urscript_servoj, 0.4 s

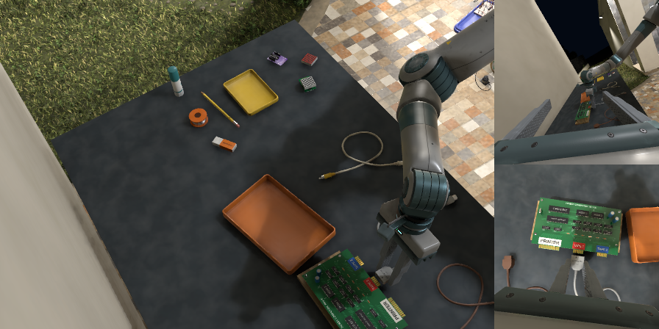R joints 60 9 -66 82 -135 93 53, 691 26 36, 26 4 -96, 16 -99 0, 29. L joints 5 40 39 113 -63 84 -64, 489 401 326, 50 -86 -7, -82 -44 -37, 128. Torso joints 718. Camera 1053 592 1327, -12 -59 -80, -93 35 -12
servoj([1.0507, 0.1488, -1.1527, 1.4366, -2.3576, 1.6247, 0.9186]) # right
rq_move(198) # right
servoj([0.0926, 0.6911, 0.6778, 1.9641, -1.0915, 1.4702, -1.1239]) # left
rq_move(0) # left
set_torso([0.718])

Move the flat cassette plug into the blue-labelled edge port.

servoj([1.0481, 0.1506, -1.1542, 1.4427, -2.3558, 1.6295, 0.9217]) # right
rq_move(255) # right
servoj([0.0936, 0.6912, 0.6761, 1.9602, -1.0924, 1.4708, -1.1259]) # left
